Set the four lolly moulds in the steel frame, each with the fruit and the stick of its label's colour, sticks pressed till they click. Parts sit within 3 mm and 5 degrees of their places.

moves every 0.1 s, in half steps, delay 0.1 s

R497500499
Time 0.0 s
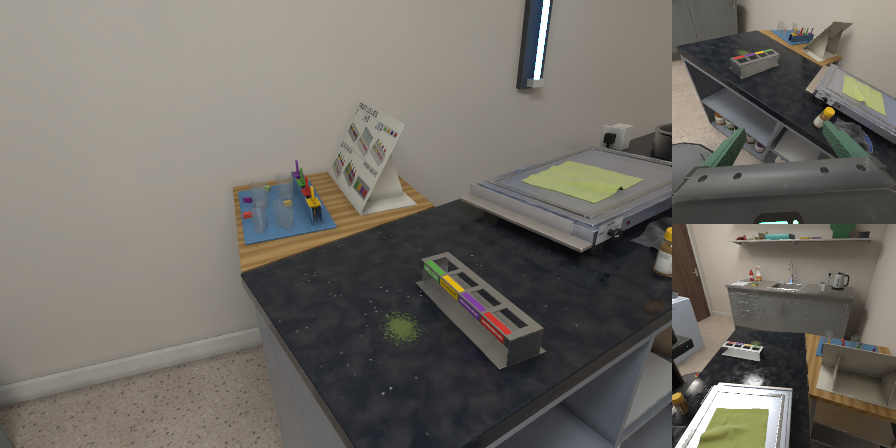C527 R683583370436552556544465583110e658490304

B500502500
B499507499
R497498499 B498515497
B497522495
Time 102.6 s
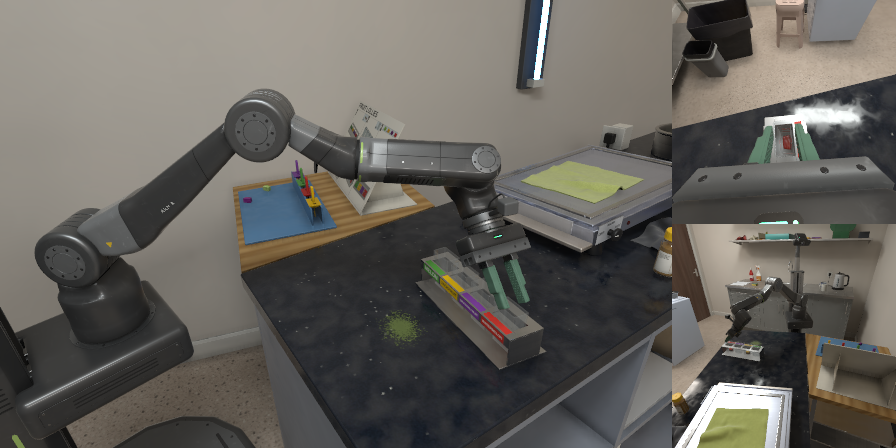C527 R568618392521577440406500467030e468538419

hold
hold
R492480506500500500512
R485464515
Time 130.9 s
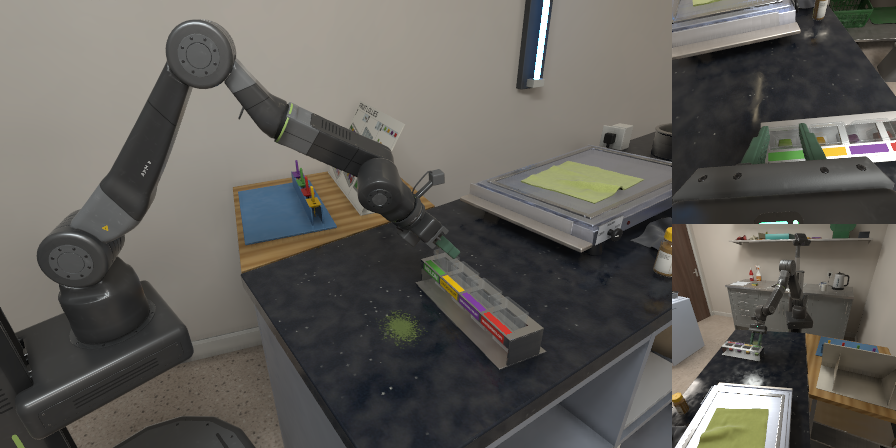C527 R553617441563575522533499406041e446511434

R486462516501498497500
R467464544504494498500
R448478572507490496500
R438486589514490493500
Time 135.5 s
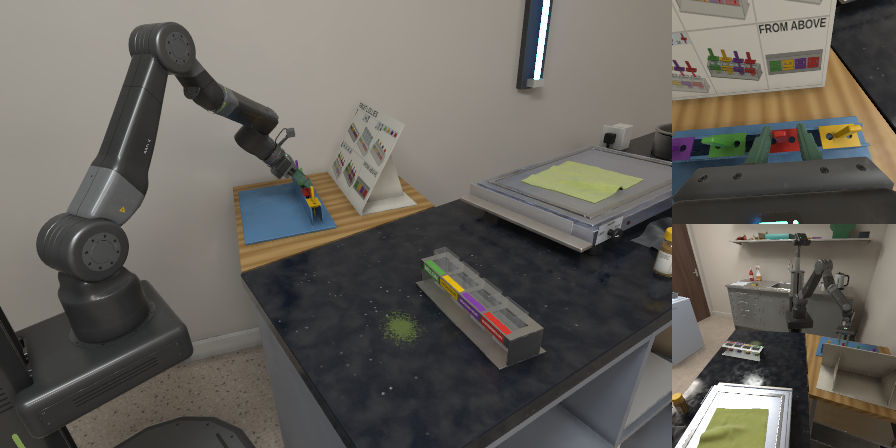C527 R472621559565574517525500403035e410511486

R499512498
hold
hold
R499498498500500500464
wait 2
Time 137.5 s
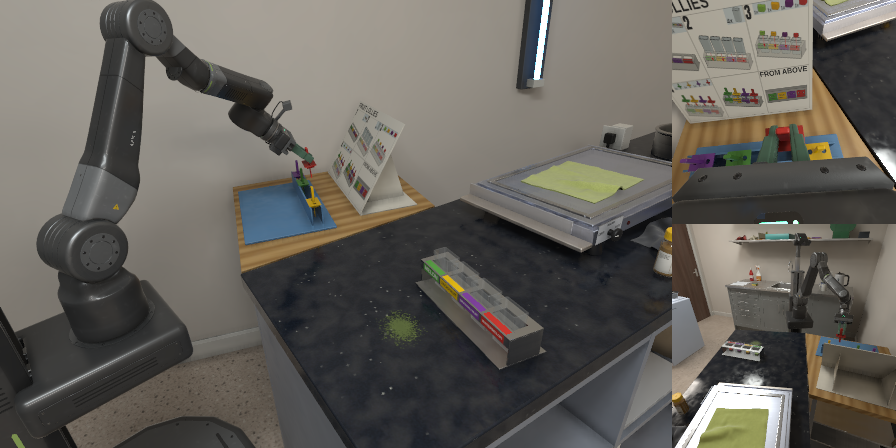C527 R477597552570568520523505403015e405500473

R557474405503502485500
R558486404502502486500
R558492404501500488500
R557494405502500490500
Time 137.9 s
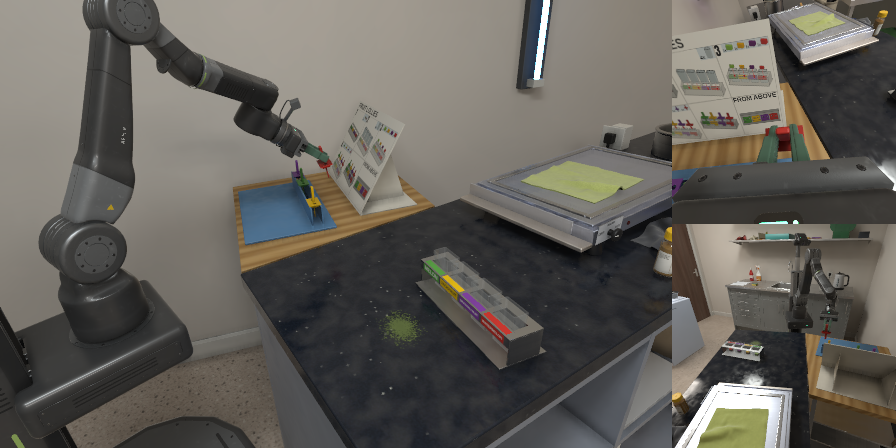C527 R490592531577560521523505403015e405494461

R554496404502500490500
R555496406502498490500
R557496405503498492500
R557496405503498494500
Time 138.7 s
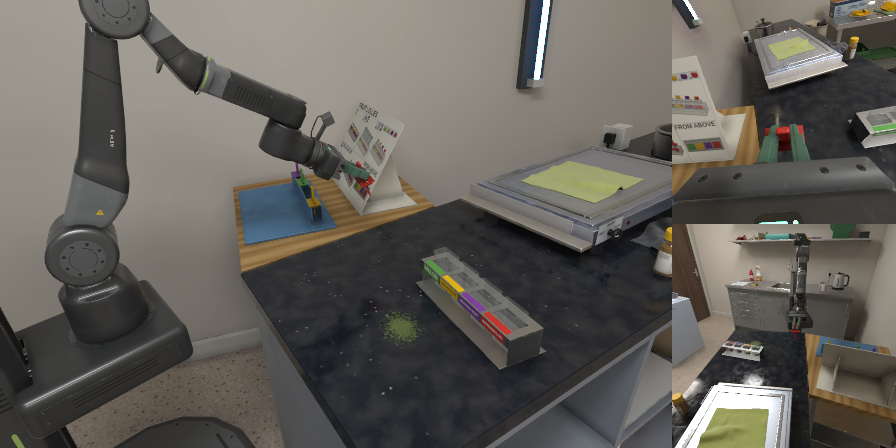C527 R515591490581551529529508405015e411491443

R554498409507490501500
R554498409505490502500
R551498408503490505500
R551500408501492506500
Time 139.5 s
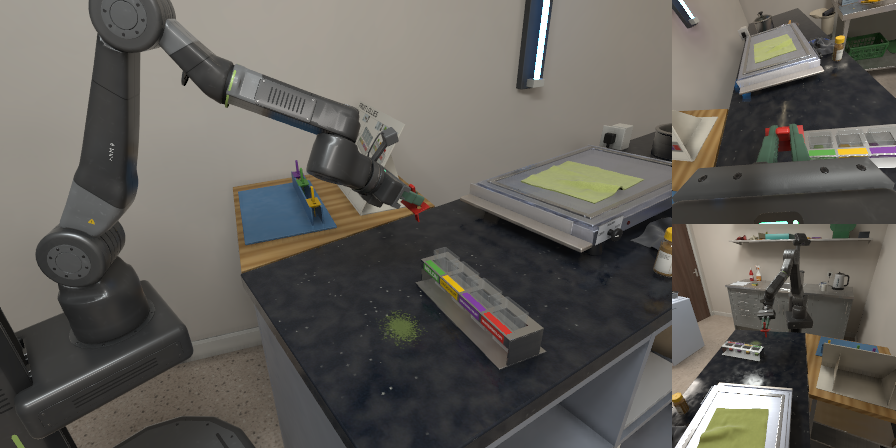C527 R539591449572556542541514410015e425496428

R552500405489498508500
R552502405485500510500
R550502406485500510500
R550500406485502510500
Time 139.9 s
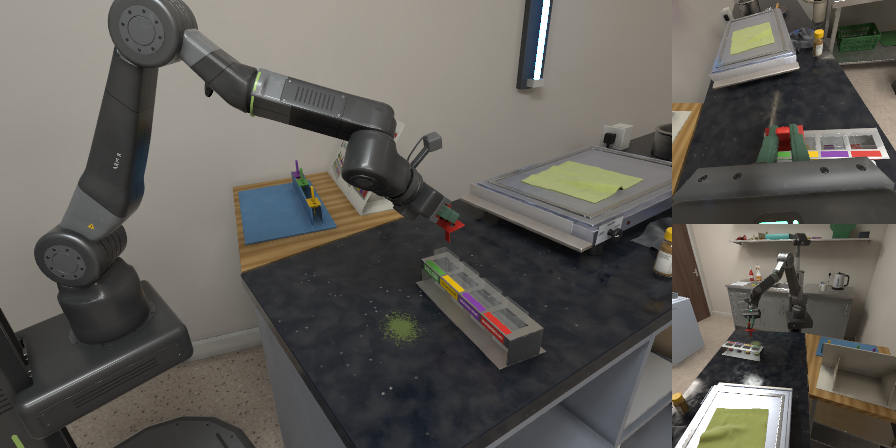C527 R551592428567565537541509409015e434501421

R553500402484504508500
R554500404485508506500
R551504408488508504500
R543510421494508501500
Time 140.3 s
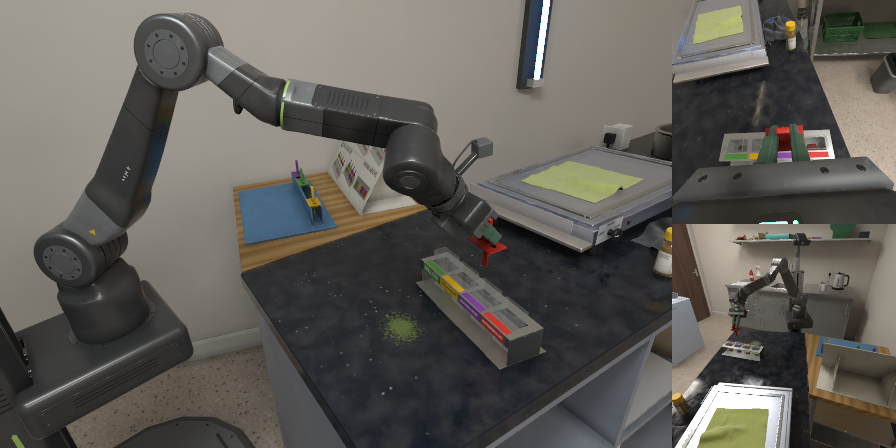C527 R564593406563573527538502407015e444509415

R532520440496508500500
R519524463
R508522485498502501500
R500512496
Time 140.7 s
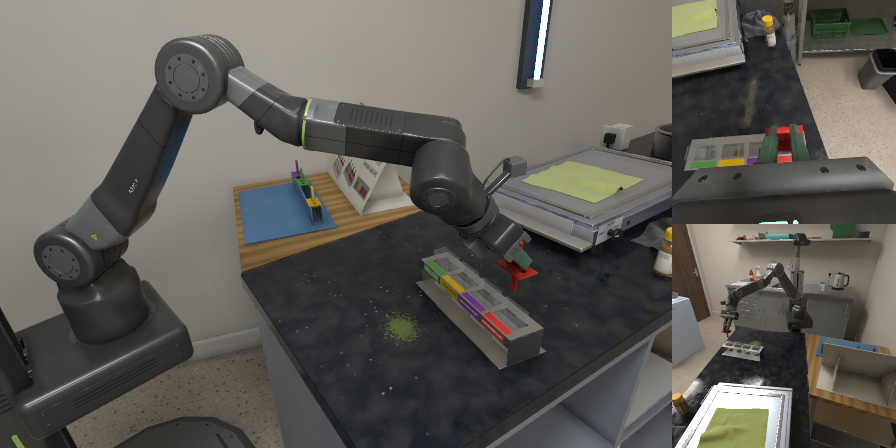C527 R570598395563574523534500406015e451516410

R497502499
hold
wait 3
R495496503
hold
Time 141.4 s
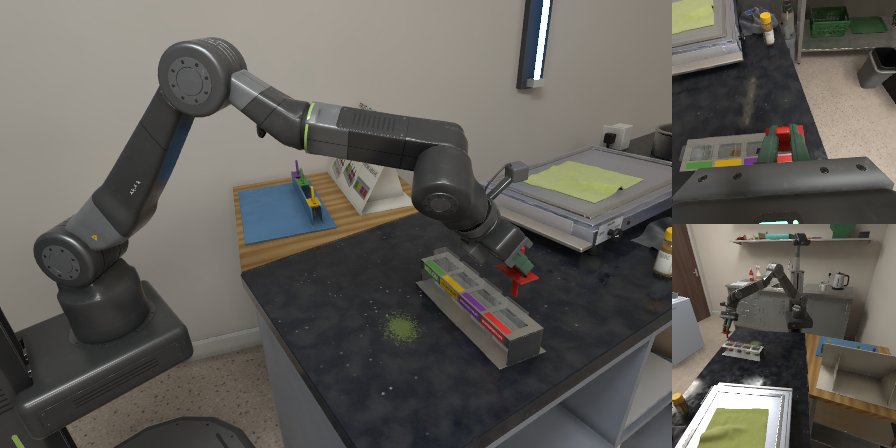C527 R570599395563574522534499406015e452518410

hold
hold
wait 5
R497526499503500501500
R497556499
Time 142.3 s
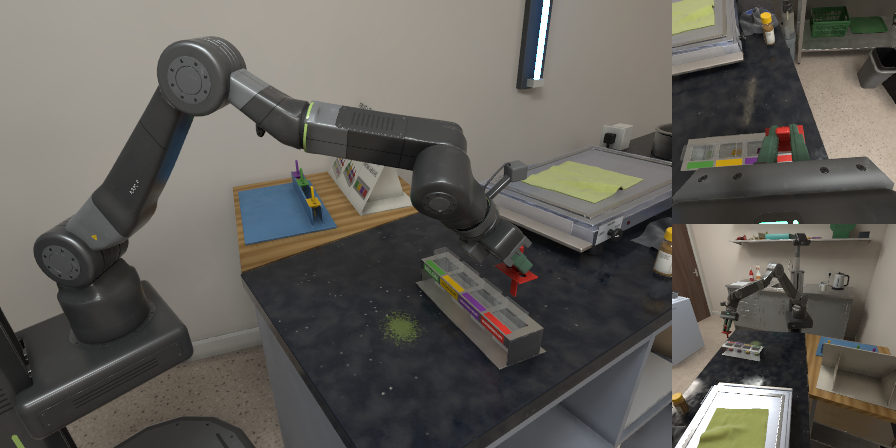C527 R570599395563574522534499406015e452517410

R497564499
R496554500
R496540500
R497526499
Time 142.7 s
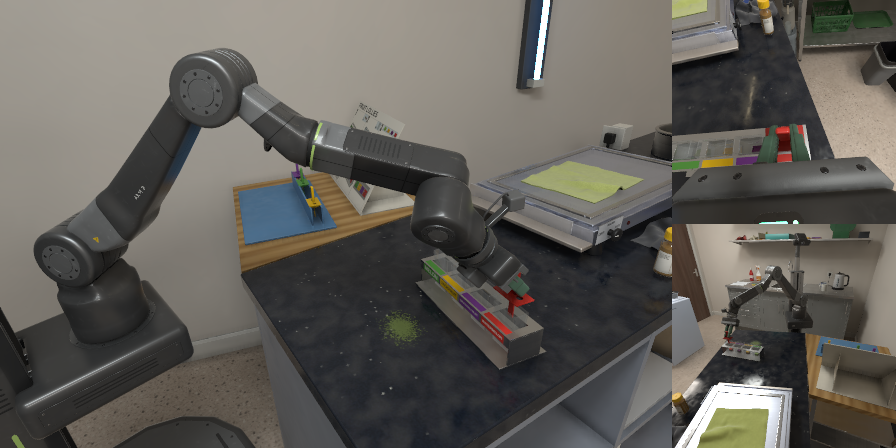C527 R570612395563574523534501406015e456522409

R498516501
R496514502500502500500
R496512502
R496512502
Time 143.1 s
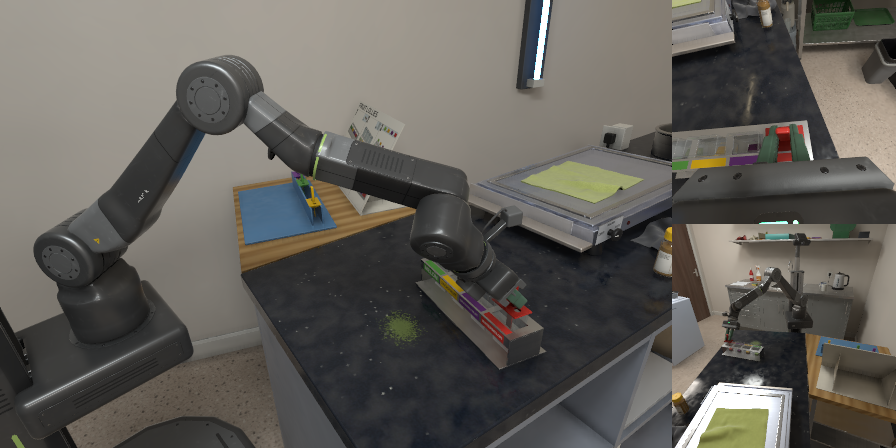C527 R570617395563574523533501406015e457524408

R498512501
hold
hold
R498506501
R498502501501500502517
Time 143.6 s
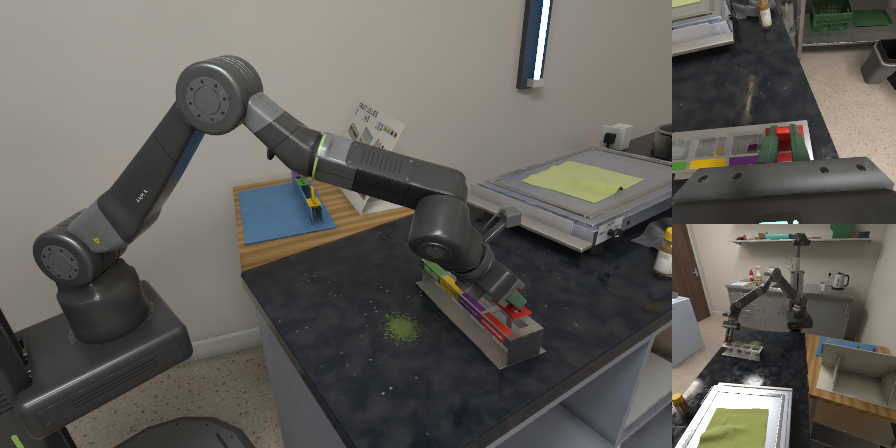C527 R570617395563574523533500406015e458524408

R496500502
R496500502
hold
R496500502500500500500
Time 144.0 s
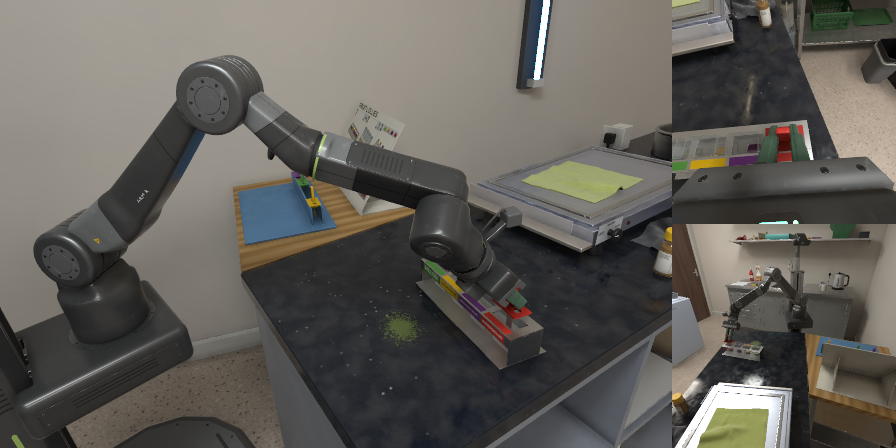C527 R570617395563574523533501406023e457524408

hold
R498492501
R497468499
R497442499500500500504
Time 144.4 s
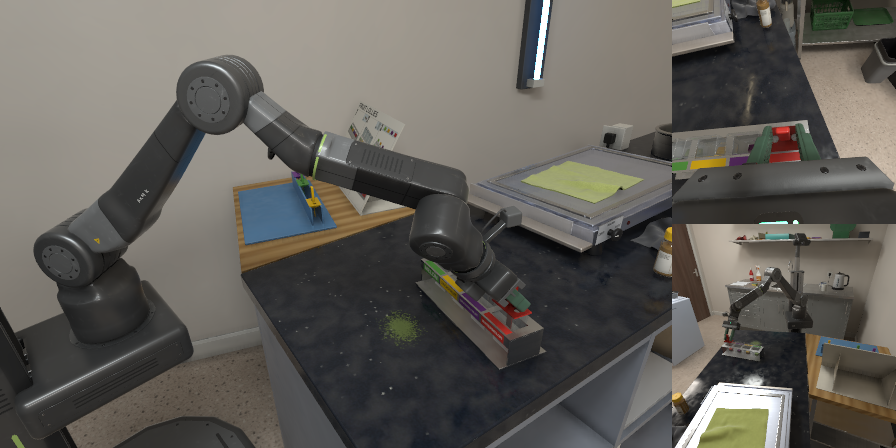C527 R570616395563574523533501406032e457524408

R496434502
R493444508500498500500
R479460533500496500500
R463474562503492501500
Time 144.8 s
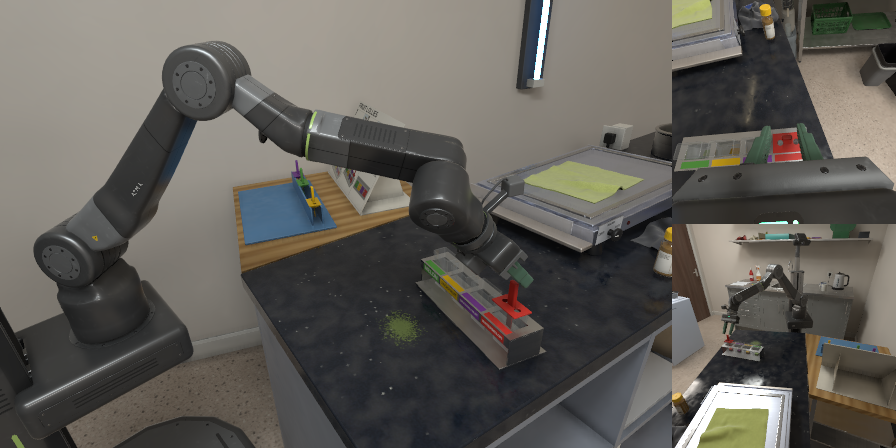C527 R569604396563574523534501406036e453519410

R452486586504490500500
R448496595506492499500
R445500598510492497500
R445500598512494494500
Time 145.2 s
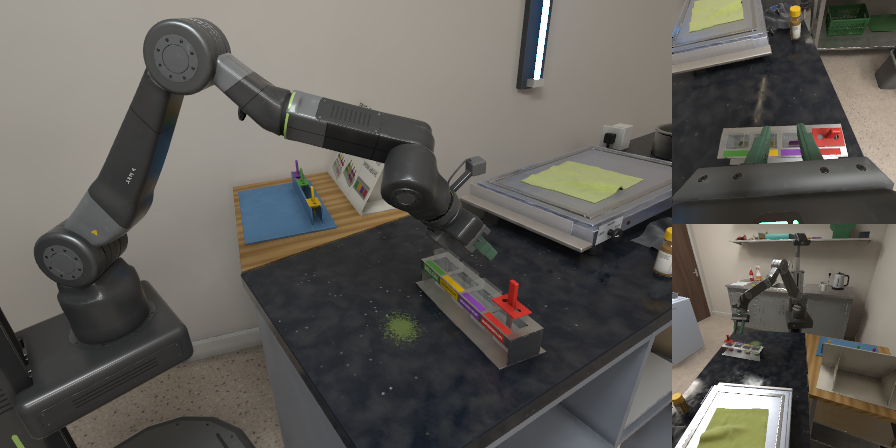C527 R559602415561573530540504408036e446511416

R447498598513496491500
R447496598514496488500
R447496598514498488500
R446498596511502487500
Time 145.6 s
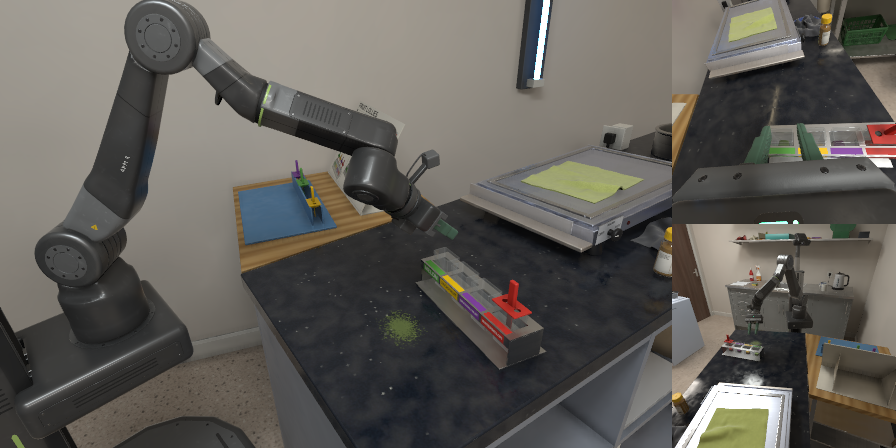C527 R548602437566565539543510410036e438504423

R446498596508504489500
R448498595504504491500
R448498595503504492500
R447498593501506493500
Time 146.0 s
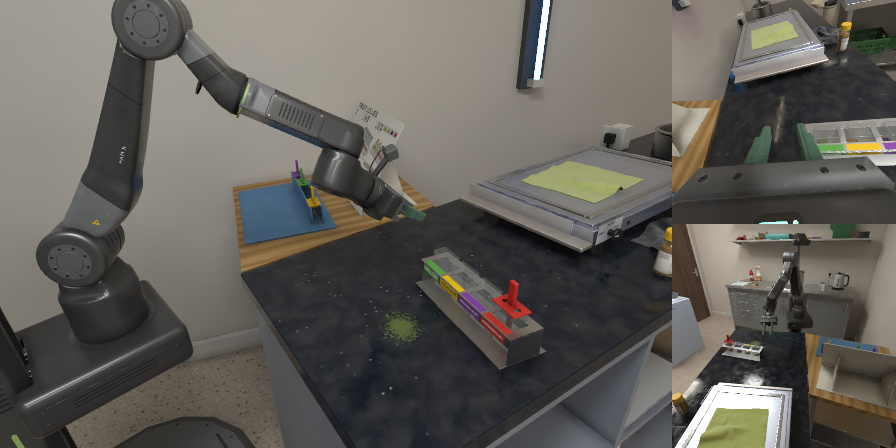C527 R536602458572557539541511409036e431499430

R447500593496508493500
R449500588493508495500
R462500565494506497500
R475500542496504497500
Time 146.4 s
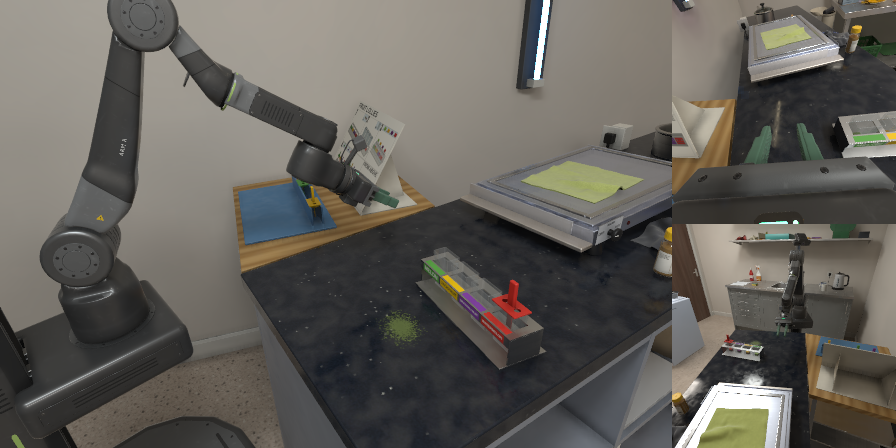C527 R526602478577555533536506407036e424496439

R480500531497504499500e495500507
R482498530496504500500e494500505
R482498530496502500500e493500513
R476500537496502500500
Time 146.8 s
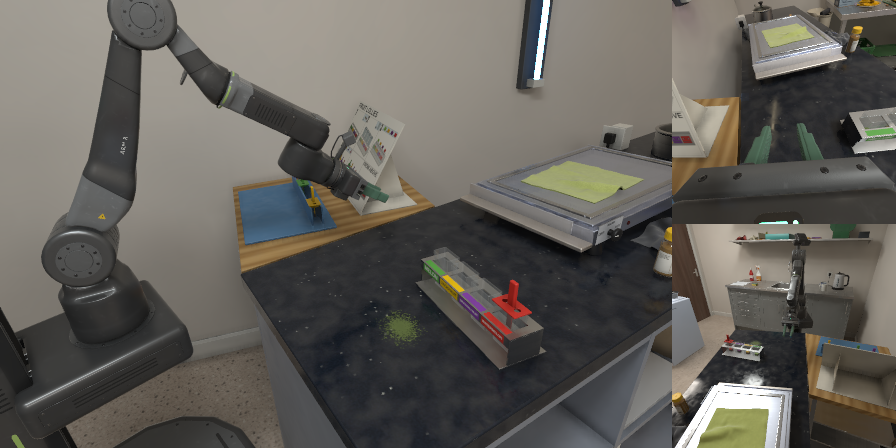C527 R522602485578556528532503405036e422496442

R465500559493504499500
R452500581490506498500
R446502591491506500500
R444502592494506501500
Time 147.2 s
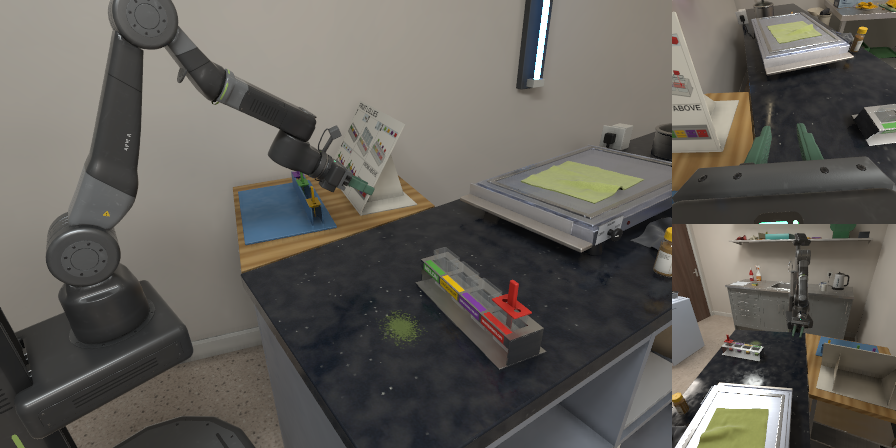C527 R513603500579557522529497404036e418496450

R446502591494504501500
R445502594495504503500
R447502593495504503500
R447502593496502502500
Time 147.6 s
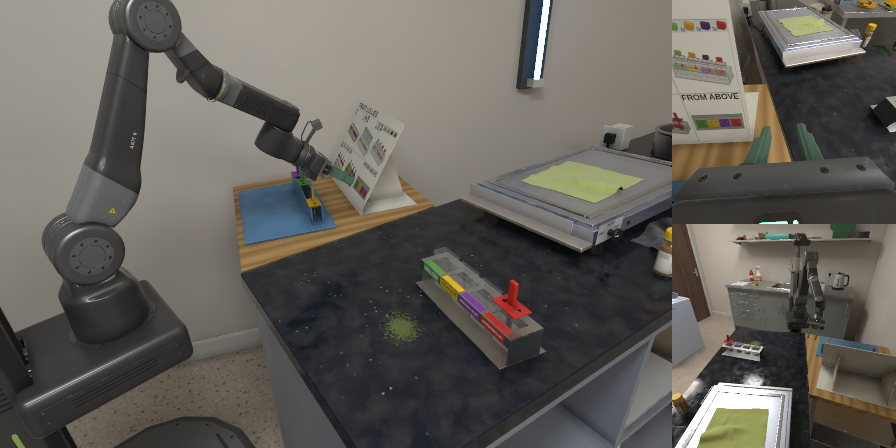C527 R502603520579559516525493404036e414498461

R446502591497502504500
R446502591497504504500
R447502593498504505500
R447502593498504505500
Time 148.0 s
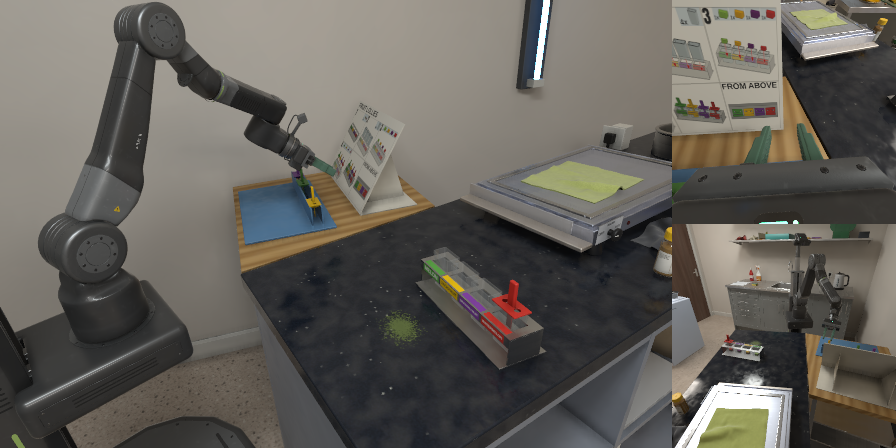C527 R490604541578561512523490403036e411502473

R446502591501504506500
R444502592502504508500
R446502591500504509500
R447504593501504511500
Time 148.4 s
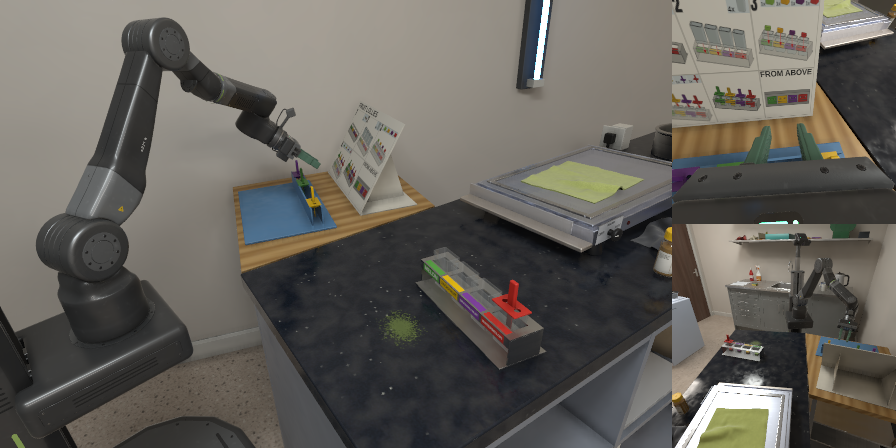C527 R478605562575566509520491402036e407508484

R447504593504502512500
R444502592504500512500
R446502591505498509500
R450502589505494506500
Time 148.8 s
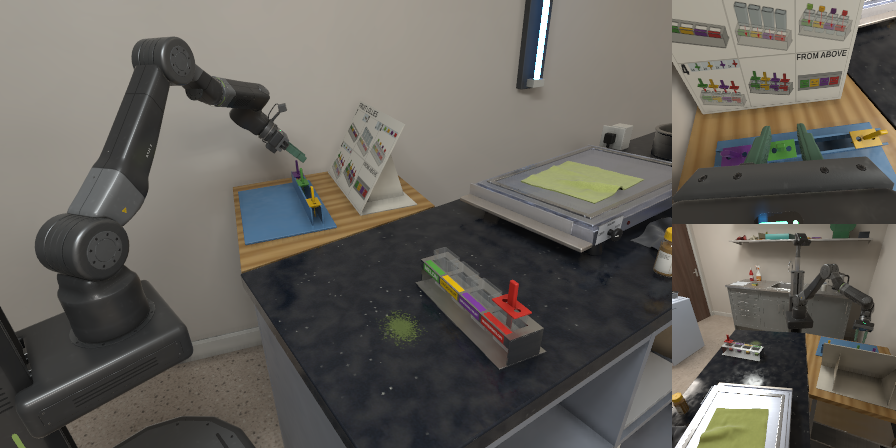C527 R466606583569572509519494402036e405518496

R457500579506492503500
R465500563507494501500
R476500544506494499500
R483498527504496500500
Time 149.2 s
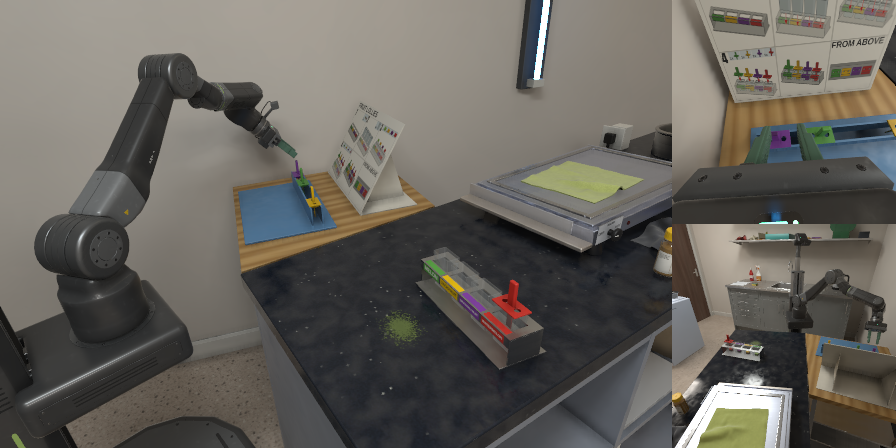C527 R457607600567573515523499403036e402526505

R492496511
hold
R501498497
hold
hold
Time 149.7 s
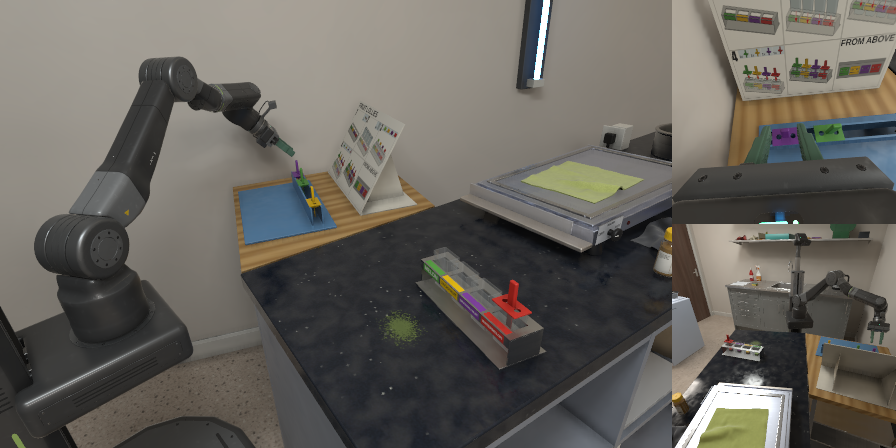C527 R455607603567572517524500403036e401528507

hold
R502498495
hold
R502496495
hold
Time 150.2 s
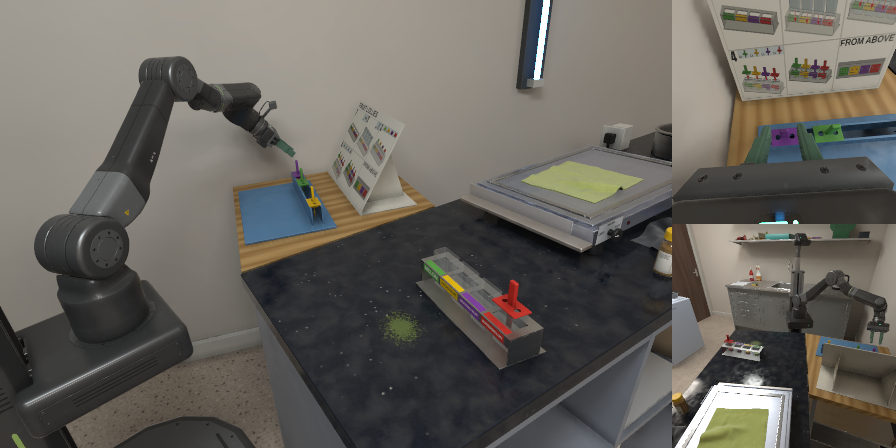C527 R456607602567572517524500403036e401528507

R501498497
hold
R506510499
R517536502
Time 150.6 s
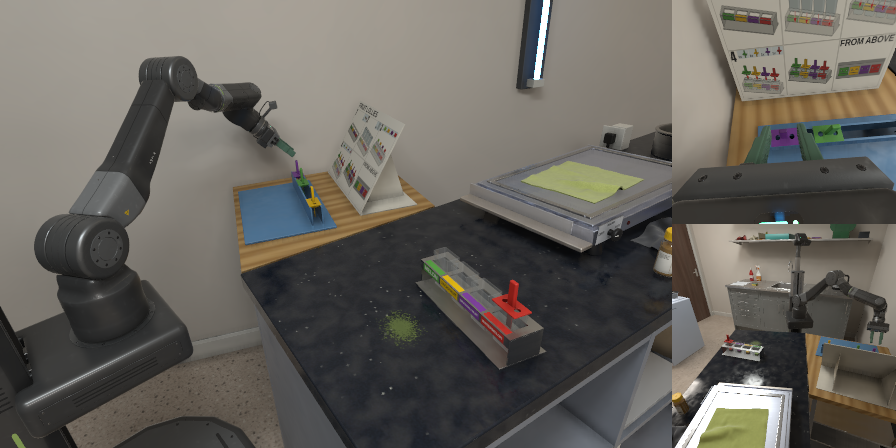C527 R456607602567572517524500403036e401528507

R522558504
R517564502
R507552501
R502536499
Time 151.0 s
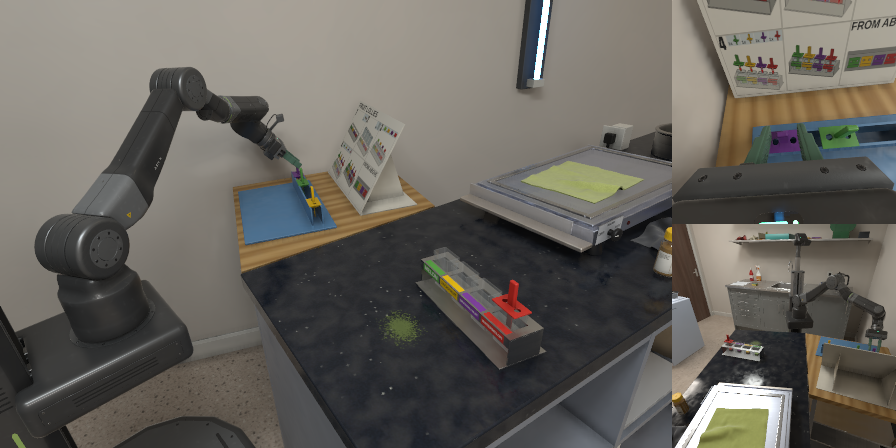C527 R460619603567573517524500403036e404534510

R500522496
R500508496
hold
R499498498
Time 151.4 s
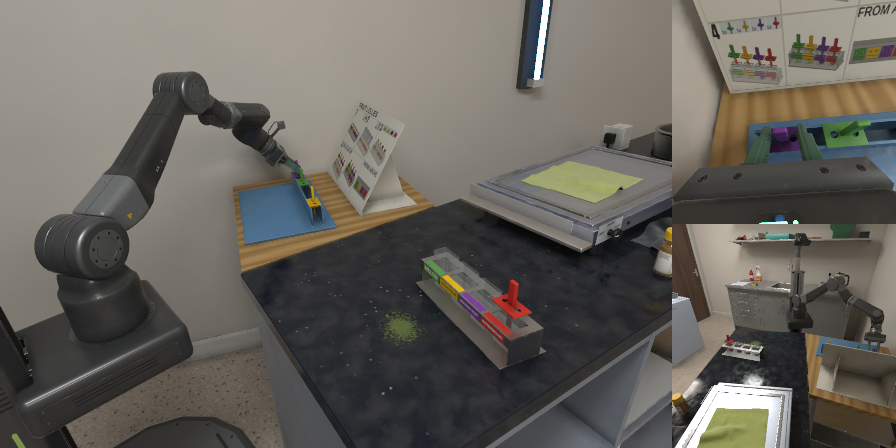C527 R460624603567572517524500403036e405537511

R499498498500500500464
hold
hold
hold
hold
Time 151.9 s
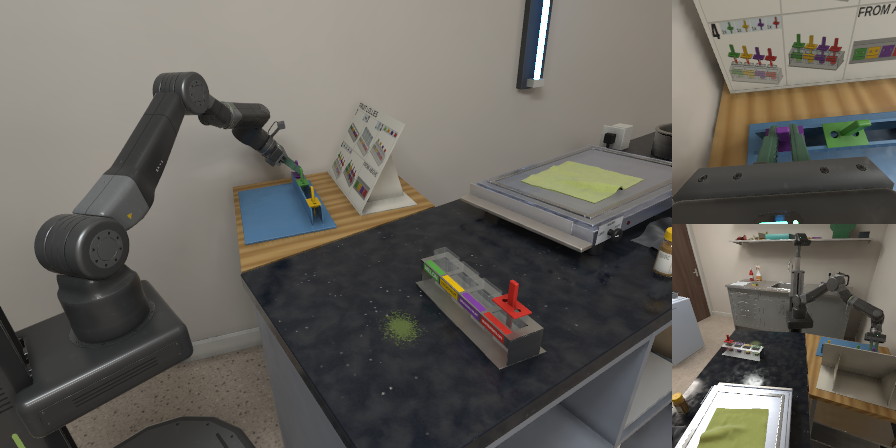C527 R460624603567572517524500403015e405537512

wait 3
R499468498
R499438498
R500428496
R502438495502500499500
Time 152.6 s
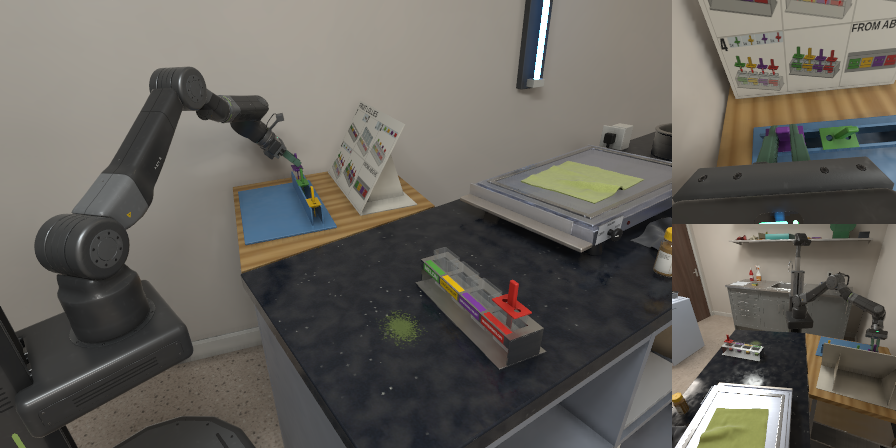C527 R460615603567572517524500403015e404534510

R506432490505500497500
R513426477506502495500
R525428453505504493500
R538438430503504492500
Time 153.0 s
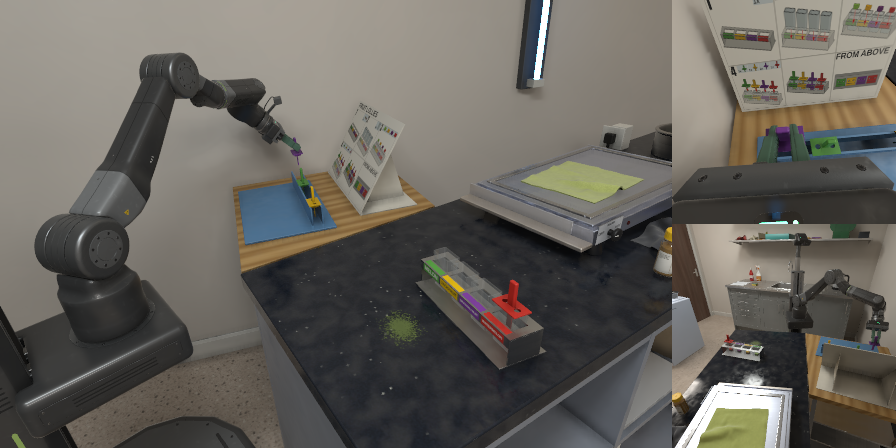C527 R462601600569570519524503403015e403526504

R548454414502504490500
R550472406500502487500
R551484403497500486500
R552490405498498488500
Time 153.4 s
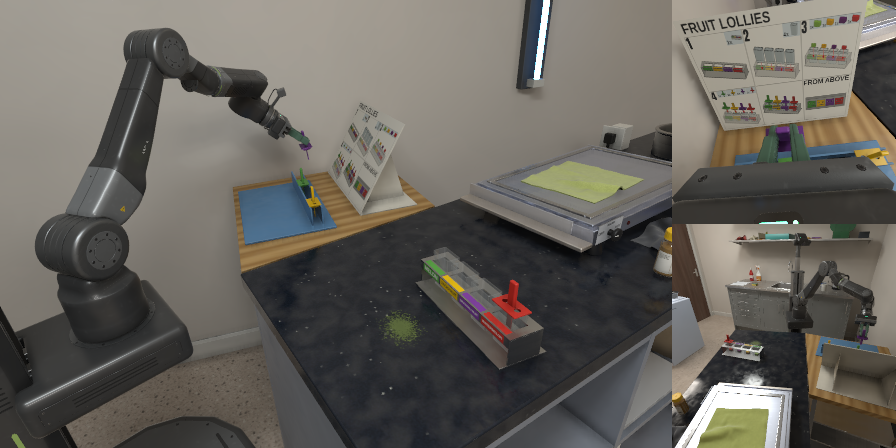C527 R473592581575563518523501403015e404513492

R552494405499498489500
R551498403497498490500
R551498403498496492500
R552496405499496494500
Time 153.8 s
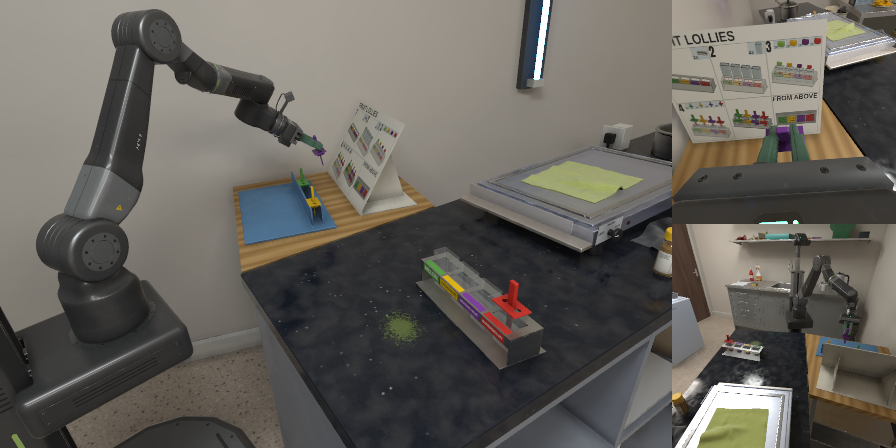C527 R484592561580557519525498403015e406505480

R550496406499496494500
R550498406499496494500
R549498404500498496500
R549498404501498497500
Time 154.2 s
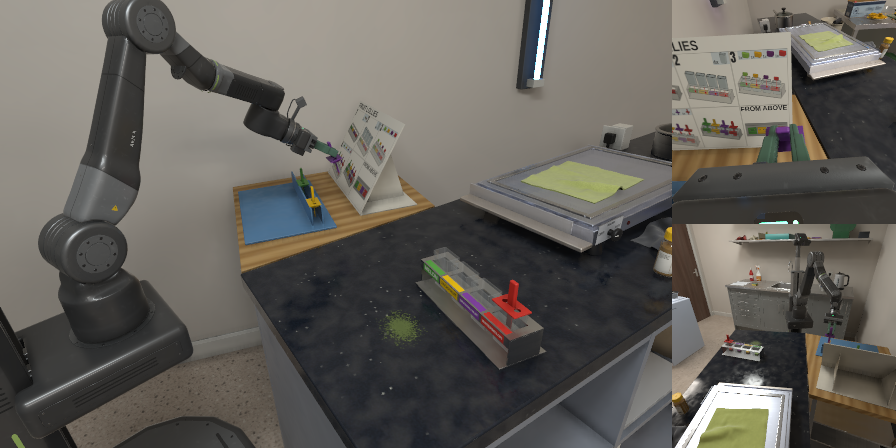C527 R496592540581554522528496404015e408499469

R550498406503498496500
R550498406503498496500
R549498407503496496500
R549498407503496496500
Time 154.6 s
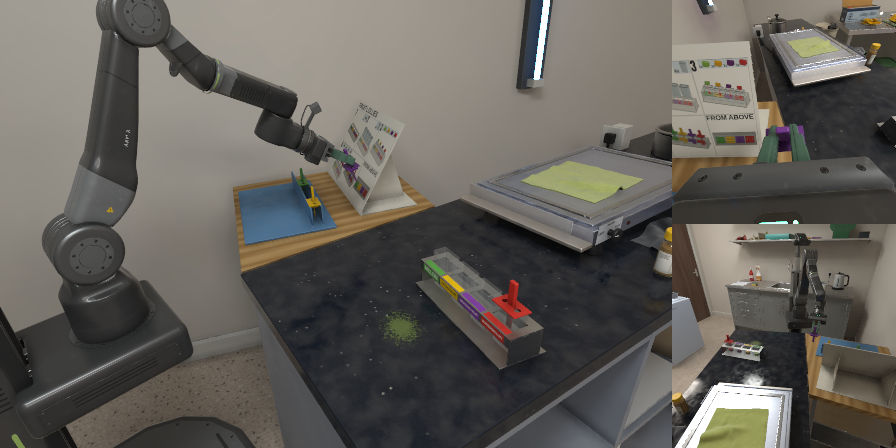C527 R507591520582551525530497405015e411495458

R549498407504496498500
R549498407506494499500
R549500407508492498500
R548500410509492500500
